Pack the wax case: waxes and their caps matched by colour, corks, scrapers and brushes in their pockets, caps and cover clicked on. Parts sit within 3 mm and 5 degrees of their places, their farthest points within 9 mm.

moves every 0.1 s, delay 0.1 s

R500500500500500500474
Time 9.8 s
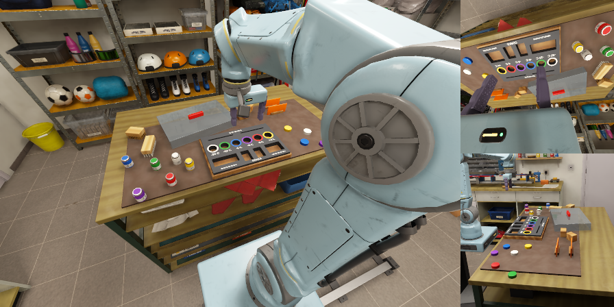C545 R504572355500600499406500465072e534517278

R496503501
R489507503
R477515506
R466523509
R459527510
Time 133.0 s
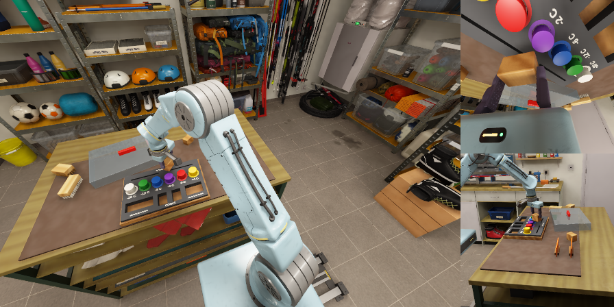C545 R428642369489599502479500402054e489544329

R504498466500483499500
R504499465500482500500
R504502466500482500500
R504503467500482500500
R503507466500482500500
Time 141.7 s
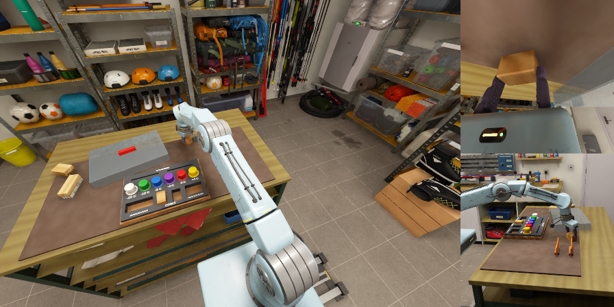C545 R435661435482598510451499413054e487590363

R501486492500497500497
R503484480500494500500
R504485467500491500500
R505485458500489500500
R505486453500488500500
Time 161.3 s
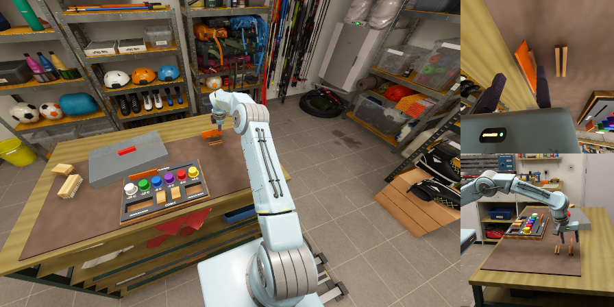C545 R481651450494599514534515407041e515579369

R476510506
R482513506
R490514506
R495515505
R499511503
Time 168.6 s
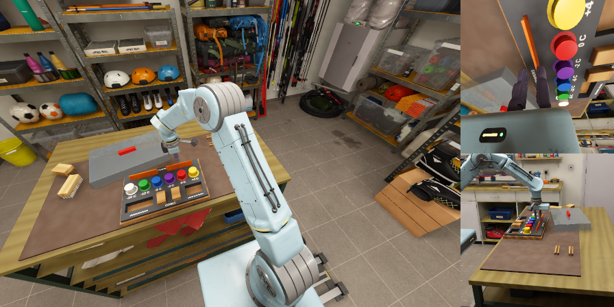C545 R439644385500600500535500406015e494549341

hold
hold
B500504500
B500510500
B500518500
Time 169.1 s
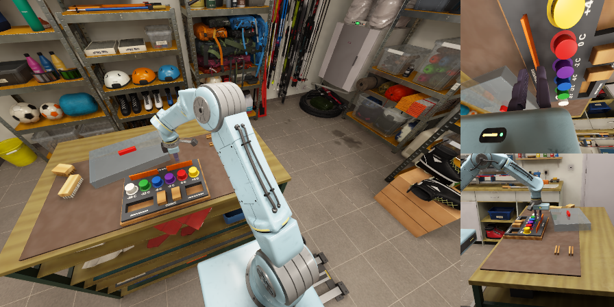C545 R439644385500600500535500406015e494550340

B500525500
B500532500
B500538500
B500544500
B500550500
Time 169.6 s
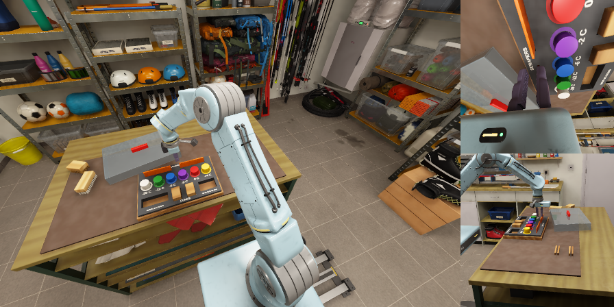C545 R439644384500600500535500406015e494550340

R500500500 B500555500
B500558500
B500562500
B500565500
B501567501
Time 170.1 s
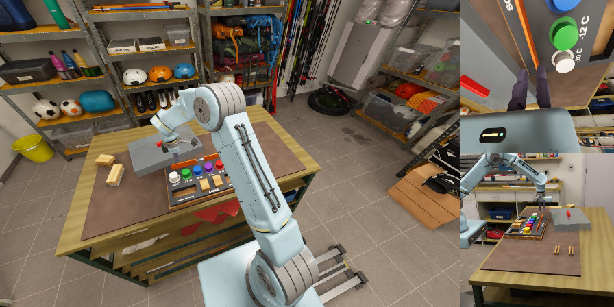C545 R440644385500600500535500406015e494550341

B501569501
B500569500
B500569500
B500566500
B500565500
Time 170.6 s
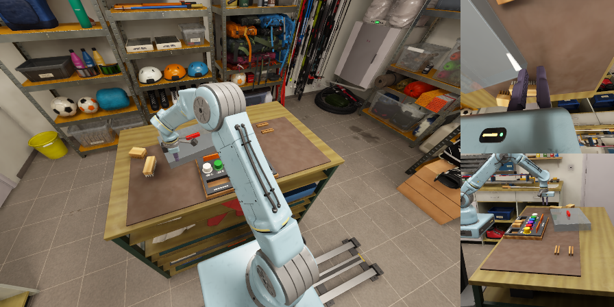C545 R439644385500600500535500406015e494550340

B500562500
B501560500
B501555500
B500550500
B500545500
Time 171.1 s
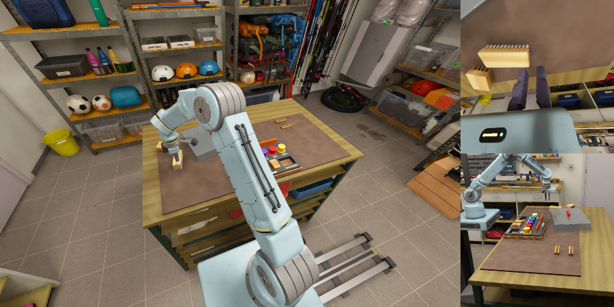C545 R440644385500600500535500406015e494550341

B500539500
B500533500
B500526500
B500519500
B500512500
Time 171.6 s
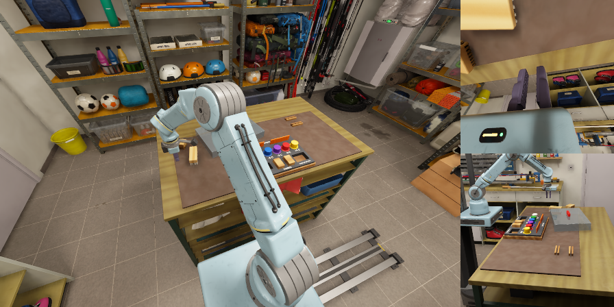C545 R440644385500600500535500406015e494550341

B500505500
hold
hold
hold
hold
R501500501500503500540
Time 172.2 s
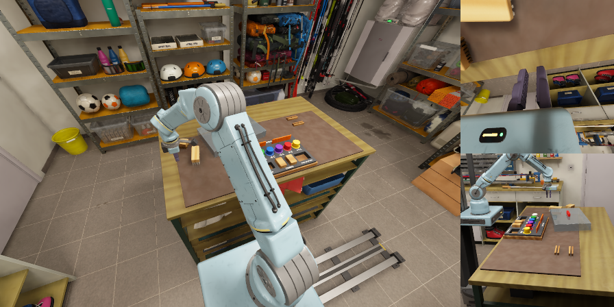C545 R440644385500600500535500406015e494550341

R501500502500507500540
R502501503500511500540
R502501504500515500540
R502501505500517500500
R503502505500517500500
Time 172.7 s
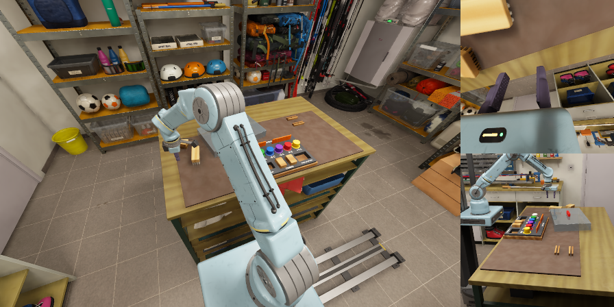C545 R440644386500600500516500401063e493550340

R503502505500518500500
R503501505500518500500
R503501505500518500500
R503502505500518500500
R503502505500518500500
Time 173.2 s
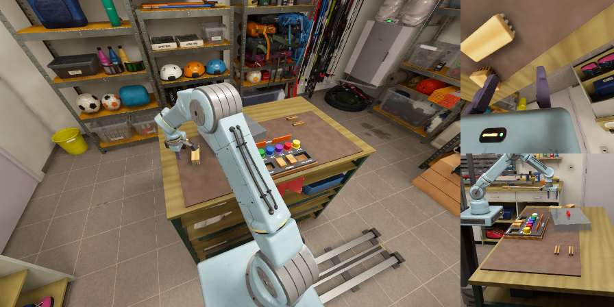C545 R442645389500600500481500402068e492550340

R503502505500518500500
R503502505500518500500
R503502506500518500500
R503502506500518500500
R503501505500517500500
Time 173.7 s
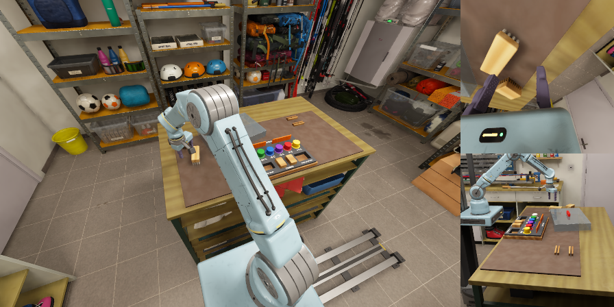C545 R444646392500600500449500414068e490551340

R503501505500517500500
R503502505500518500500
R503503505500518500500
R503503505500518500500
R503503505500518500500
